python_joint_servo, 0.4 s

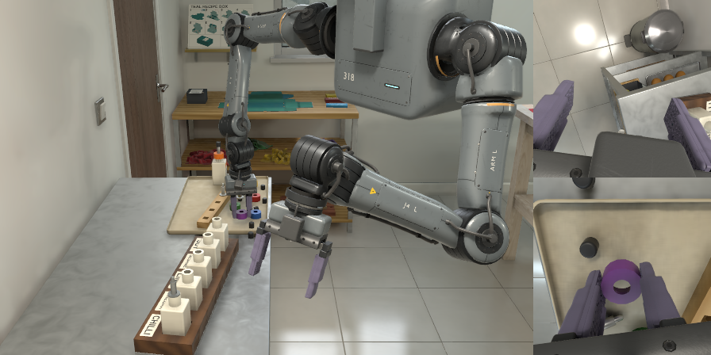R joints 47 89 -120 107 -17 -18 -149, 129 -500 894, 0 0 -100, 91 -42 0, 36. L joints 13 18 -24 118 41 -110 19, 490 220 1142, 33 1 -94, 50 -85 17, 94. Torso joints 637. Camera 967 874 1640, -52 -77 -36, -82 57 -1
right.servo_j([0.812, 1.546, -2.101, 1.876, -0.296, -0.314, -2.604])
right.gripper.move(0.036)
left.servo_j([0.231, 0.308, -0.420, 2.062, 0.712, -1.919, 0.335])
left.gripper.move(0.094)
torso.move(0.637)

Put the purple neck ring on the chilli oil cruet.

right.servo_j([0.899, 1.657, -1.952, 2.124, -0.571, -0.427, -2.572])
right.gripper.move(0.000)
left.servo_j([0.232, 0.308, -0.419, 2.062, 0.711, -1.919, 0.335])
